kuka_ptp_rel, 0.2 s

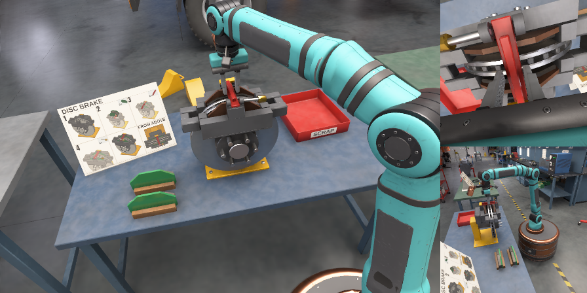R joints -24 6 82 0 92 24, 660 270 384, 0 0 -100, 0 100 0, 30. Base. Camera -136 392 861, 74 -6 -67, -16 -98 -10

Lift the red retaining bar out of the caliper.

PTP_REL {A1 -0.03, A2 0.05, A3 0.01, A4 -0.03, A5 0.05, A6 0.11}
GRIP(0.1)
